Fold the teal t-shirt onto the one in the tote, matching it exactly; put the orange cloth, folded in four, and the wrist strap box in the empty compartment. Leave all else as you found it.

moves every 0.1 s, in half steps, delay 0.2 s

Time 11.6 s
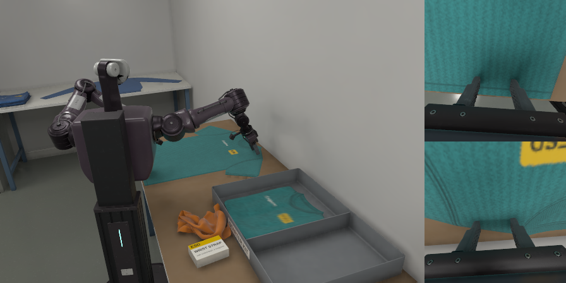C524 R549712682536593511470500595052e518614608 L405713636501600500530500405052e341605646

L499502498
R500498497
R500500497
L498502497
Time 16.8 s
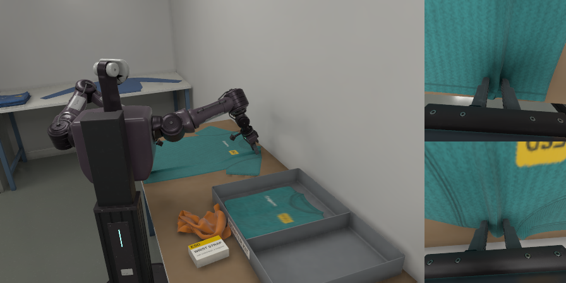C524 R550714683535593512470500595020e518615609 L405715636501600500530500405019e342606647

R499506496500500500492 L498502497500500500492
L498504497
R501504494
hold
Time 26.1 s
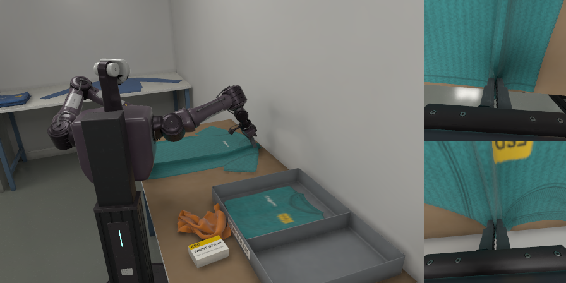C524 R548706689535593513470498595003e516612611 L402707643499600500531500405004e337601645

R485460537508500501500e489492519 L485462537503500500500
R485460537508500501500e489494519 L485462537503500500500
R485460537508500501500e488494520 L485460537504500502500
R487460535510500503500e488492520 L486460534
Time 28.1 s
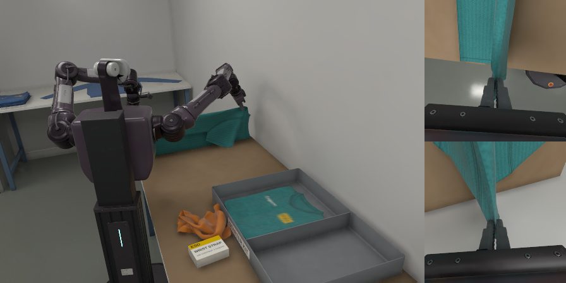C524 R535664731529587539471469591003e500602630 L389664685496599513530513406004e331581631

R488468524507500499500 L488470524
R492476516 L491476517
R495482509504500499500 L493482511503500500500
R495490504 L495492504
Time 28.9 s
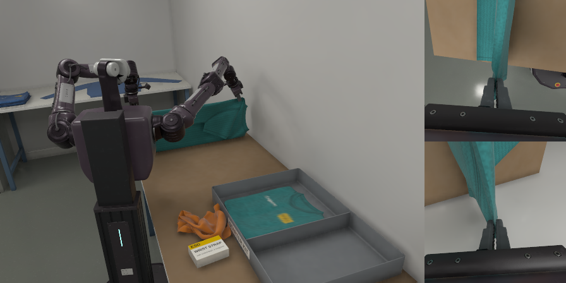C524 R532654740528585545471463588003e493601636 L386654694495599516530517406004e334578629

hold
L498498497
hold
hold
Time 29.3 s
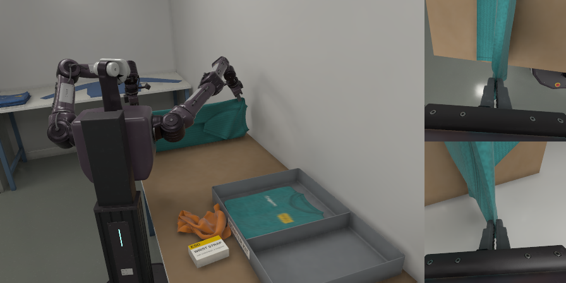C524 R532654740528585545471463588003e493601636 L386655694495599516530517406004e334578629

hold
hold
hold
hold
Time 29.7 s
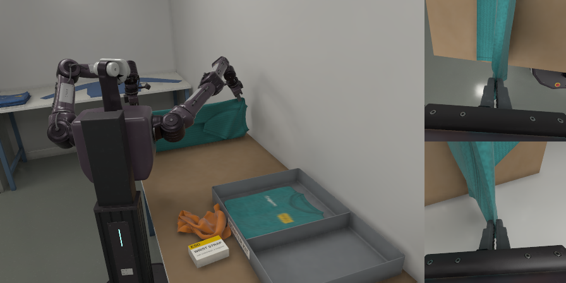C524 R532654740529585545471463588003e493601636 L386654694495599516530517406004e334578629

hold
R501500492501500502500 L498500491
R502502486 L500504487
R504504479501500502500 L502506480501500502500
R505508474502500503500 L505508474
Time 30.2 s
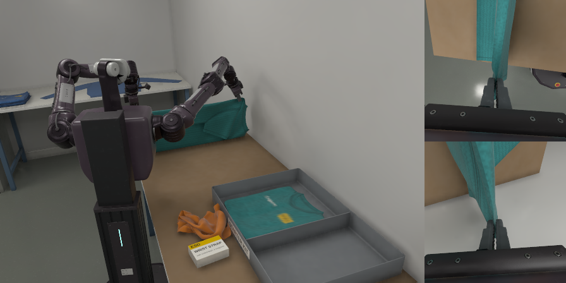C524 R532654740528585545472463588003e493601635 L386655693495599516530517406004e334578629

R508512468504500505500 L505512471503500500500
R509514465 L505516468
R505518468502498503500 L506518465503500500500
R505518468502498503500 L505520468
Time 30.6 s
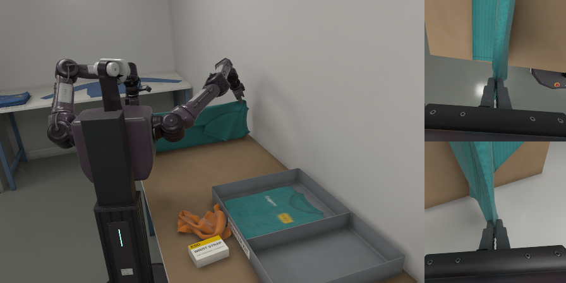C524 R534657735526585546472461588003e500601629 L387657689494598517530518406004e332578629

R507520469e529522475 L507520469e503502500
R507522469503500500500 L505522471501500502500
R505526471 L506524472
R506526472503500500500 L506528472503500500500
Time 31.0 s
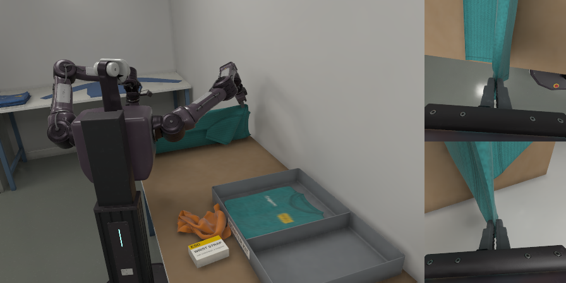C524 R536661729524585548472459587003e508604621 L389662682494598518530519406004e330579629

R506526472 L505528474
R506526472501500502500 L505528474503500500500
R505526474 L506528472
R506526472503500500500 L505528471
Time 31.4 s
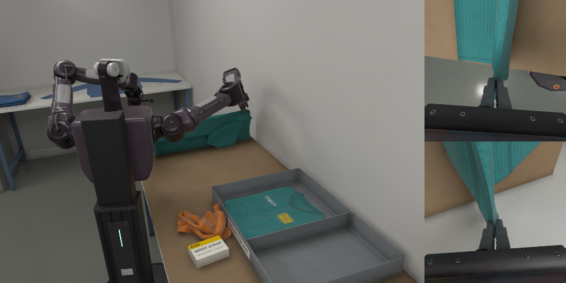C524 R538668723524584549472458586003e514609614 L391668676493598520530521407004e330580630

R506526472 L505528474
R505526474503500500500 L505526474503500500500
R505526474503500500500 L506526472
R506526472503500500500 L506526472
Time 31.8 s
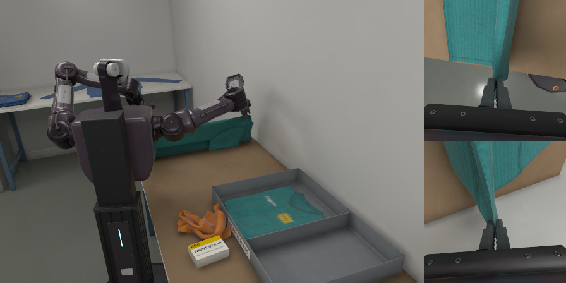C524 R540674717523584550473456586003e518614608 L393674671493598521530522407004e330582632

R506524472 L506528472
R506524472503500500500 L505528474
R506526472 L505526474501500502500
R506526472503502500500 L506526472
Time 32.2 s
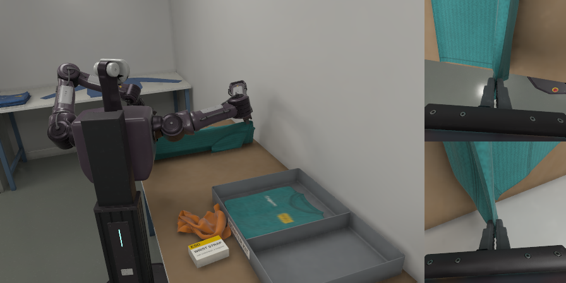C524 R541681712523583551473455585003e522620602 L395681665493597522529523407004e332584634

R505524474 L505526471503500500500
R506526472503500500500 L505526474
R506526472 L505526474
R506526472503500500500 L506526472
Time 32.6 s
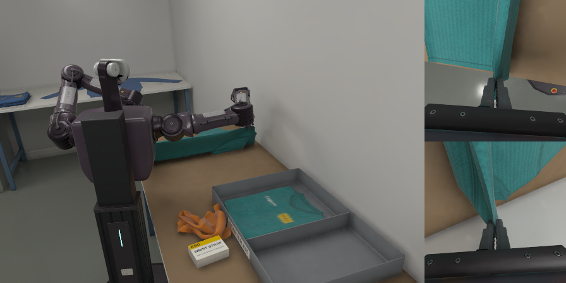C524 R543687706523582552474454585003e524626595 L396687659492597523529524407004e335586636

R506524472503500500500 L506526472
R506524472 L506526472503500500500
R506524472503500500500 L506526472
R505524474504500502500e499524476 L505526474e526508505
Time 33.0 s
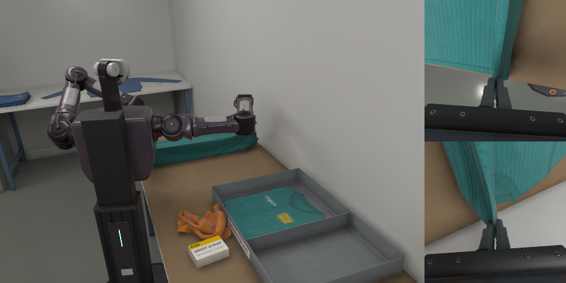C524 R545693701522581554474452584003e525635589 L398693654492597523529524408004e339589638

R504522476e498518478 L504524476
R504518479 L504518479
R502512483 L501514484
R500506487503500500500 L499510488
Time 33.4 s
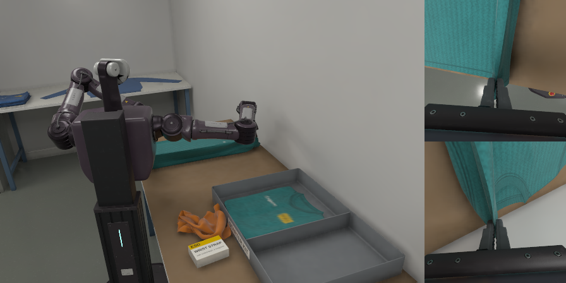C524 R546699695522581555474451583003e525641583 L400699649492597524529526408004e344591639

R499502493 L499504493
hold
hold
hold
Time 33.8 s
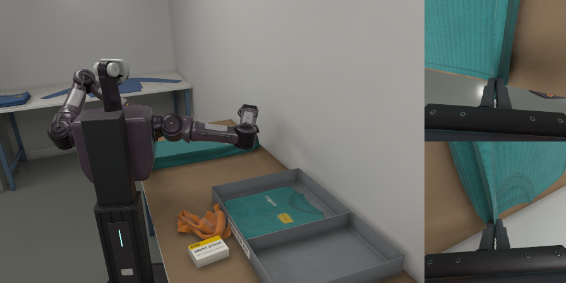C524 R547701693521580556474450582003e524645580 L400701646492597524529525408004e345592640

hold
R501504489500500500500 L500506490
R505510481 L504514482
R507514477 L507516477503500500500
R507514477 L507516477
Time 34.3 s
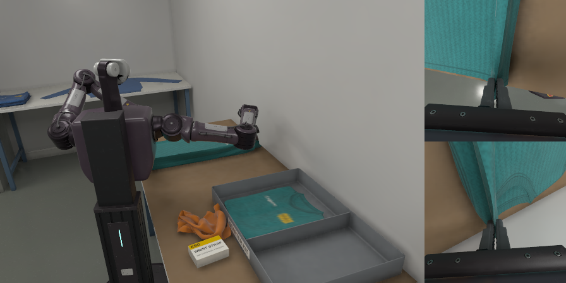C524 R547702692521580555474450583003e524645579 L401702646492597524529525408004e346592640

R506512478 L506516478
R504512479 L504514479
R506512478 L504514476
R504510476 L504514476
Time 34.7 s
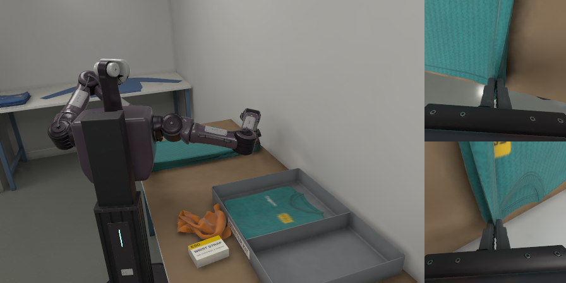C524 R549706688521580556474450583003e523649575 L403706641492596525529526408004e351595640

R504512476 L504514476
R506512475 L504512476
R506512475 L506512475
R504510476 L504510476
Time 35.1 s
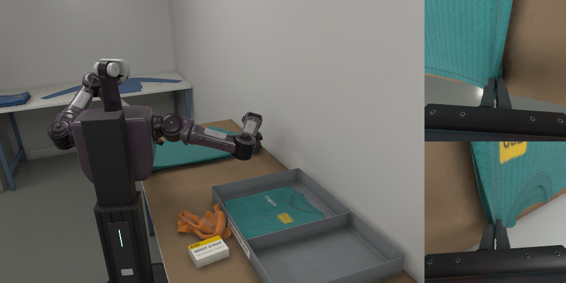C524 R550709683521580556474450583003e521653571 L404709636492596525529526408004e355597641

R503504485 L503506485
hold
R499498498499500498500
hold
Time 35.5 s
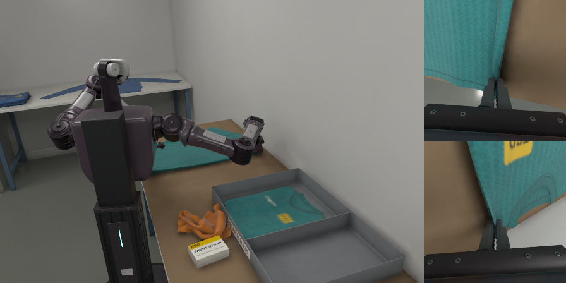C524 R552711679521580556474450582003e520656567 L405711632492596525529526408004e359599641

hold
hold
hold
hold
Le499508506
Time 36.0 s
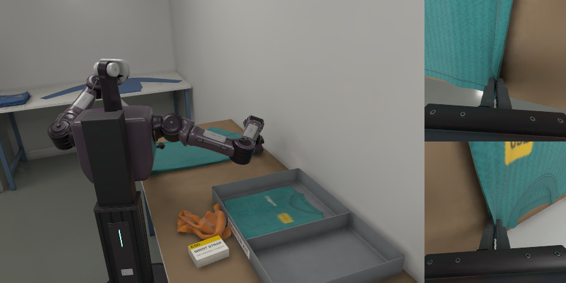C524 R552711679522581555474451583003e520655567 L405711632492596525529526408004e359599641

Le493522513
Le491532517
R499496498500500500522 L498498497500500500522e493528513
R499492496 Le500506503
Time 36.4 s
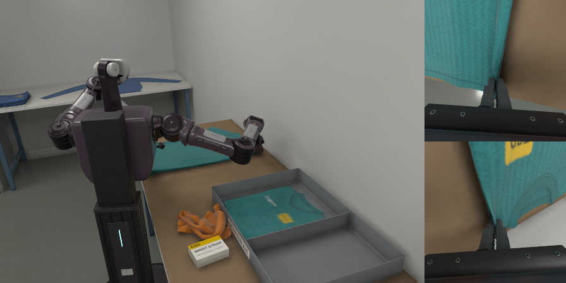C524 R552711679522581555474451583003e520655567 L405711632492597525529526408004e358601642

L499496496
R499494496 Le501512504
L499498496e493528513
R497496500502500499505 L499500498500498500507e492536516
